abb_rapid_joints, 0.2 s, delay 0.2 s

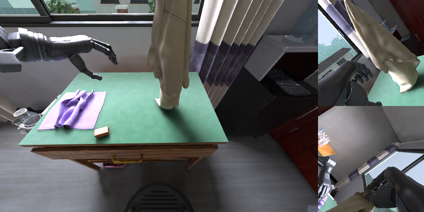R joints 139 3 -13 7 90 -96 -62, 554 -38 759, 25 63 -74, -15 78 61, 0, tips 15 43 125, 23 51 126, 8 53 126, -12 47 122, -28 49 109. L joints 77 60 -31 115 95 -63 0, 499 181 440, 31 -37 -88, -56 68 -48, 60, tips 15 -9 124, 21 -84 125, 4 -84 125, -13 -85 122, -27 -87 109. Torso joints 170. Base. Head 0 39. Camera 170 2 632, 65 0 -76, 0 -100 0
T_ROB_R: MoveAbsJ [138.9,2.6,-13.3,6.9,90.0,-95.7,-62.4], vmax, fine, tool0;
T_ROB_R: g_MoveTo 0.0;
T_ROB_R: Set_thumb [14.9,42.7,124.6];
T_ROB_R: Set_index [22.8,51.3,126.0];
T_ROB_R: Set_middle [7.6,52.5,125.8];
T_ROB_R: Set_ring [-12.3,47.2,121.9];
T_ROB_R: Set_little [-27.6,49.0,109.5];
T_ROB_L: MoveAbsJ [76.5,59.8,-31.3,115.0,94.8,-63.3,0.1], vmax, fine, tool0;
T_ROB_L: g_MoveTo 59.8;
T_ROB_L: Set_thumb [14.8,-9.4,124.5];
T_ROB_L: Set_index [21.1,-84.1,125.2];
T_ROB_L: Set_middle [4.1,-84.4,125.2];
T_ROB_L: Set_ring [-12.6,-84.6,121.6];
T_ROB_L: Set_little [-27.4,-86.8,109.0];
Set_torso [170.2];
Set_base [0.0,0.0,0.0];
Set_head [0.0,39.0];

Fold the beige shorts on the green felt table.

T_ROB_R: MoveAbsJ [141.6,2.0,-13.2,1.4,89.2,-96.2,-65.7], vmax, fine, tool0;
T_ROB_R: Set_thumb [21.7,87.4,95.9];
T_ROB_R: Set_index [17.4,23.6,111.1];
T_ROB_R: Set_middle [4.7,38.0,117.7];
T_ROB_R: Set_ring [-12.3,47.1,121.8];
T_ROB_R: Set_little [-27.7,49.0,109.5];
T_ROB_L: MoveAbsJ [76.5,59.8,-31.3,115.0,94.7,-63.2,0.0], vmax, fine, tool0;
T_ROB_L: g_MoveTo 60.2;
T_ROB_L: Set_thumb [14.8,-9.2,124.4];
T_ROB_L: Set_index [21.1,-84.3,125.2];
T_ROB_L: Set_middle [4.1,-84.6,125.2];
T_ROB_L: Set_ring [-12.6,-84.8,121.6];
Set_base [-0.3,0.0,0.0];
